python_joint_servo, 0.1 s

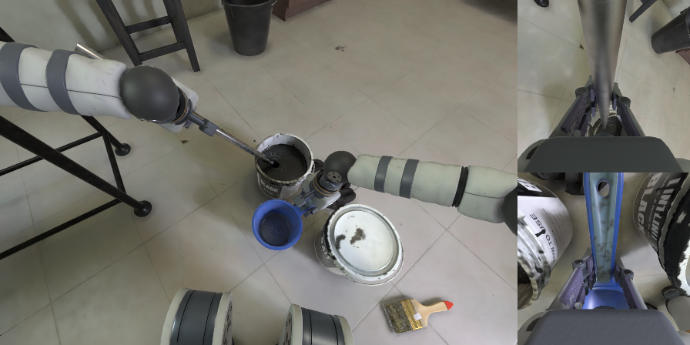R joints 108 27 75 84 -107 -56 113, 451 -102 141, -9 12 -99, -78 -62 0, 27. L joints 136 49 71 123 -141 -82 154, 562 232 377, 58 23 -78, 78 -41 47, 20. Torso joints 33. Camera 243 10 745, 45 7 -89, 15 -99 0
right.servo_j([1.891, 0.477, 1.303, 1.458, -1.862, -0.985, 1.979])
right.gripper.move(0.027)
left.servo_j([2.373, 0.853, 1.247, 2.143, -2.455, -1.428, 2.683])
left.gripper.move(0.020)
torso.move(0.033)

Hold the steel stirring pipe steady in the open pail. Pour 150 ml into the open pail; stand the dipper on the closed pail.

right.servo_j([1.980, 0.537, 1.335, 1.593, -1.811, -1.071, 2.014])
right.gripper.move(0.000)
left.servo_j([2.373, 0.854, 1.247, 2.144, -2.455, -1.427, 2.684])
left.gripper.move(0.000)
